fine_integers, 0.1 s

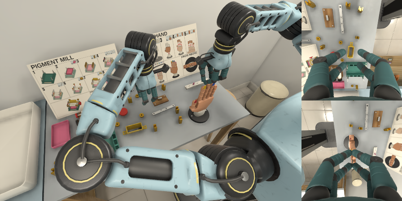R 347 39 280, 5 0 -100, 100 -3 5, 0, tips 18 -6 131, 19 7 130, -19 9 131, -19 -6 131. L 405 279 237, 0 -1 -100, -100 4 0, 25, tips 18 21 131, 19 -21 131, -19 -21 131, -19 21 131. Base. Camera 60 401 676, 57 -23 -79, -41 -91 -3
34674,3925,28018,22229,21657,496,0,1823,-603,13081,1857,709,13042,-1857,858,13067,-1857,-604,13065,40489,27877,23708,21735,-22511,93,2543,1849,2076,13145,1857,-2086,13071,-1857,-2086,13147,-1857,2067,13127,0,0,0

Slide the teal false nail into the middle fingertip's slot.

34580,3952,27634,22258,21695,503,0,1822,-385,13014,1857,364,12885,-1857,492,12917,-1857,-162,12855,40497,27831,23717,21738,-22515,89,2513,1850,2070,13148,1857,-2075,13076,-1857,-2076,13152,-1857,2057,13133,9,-8,1
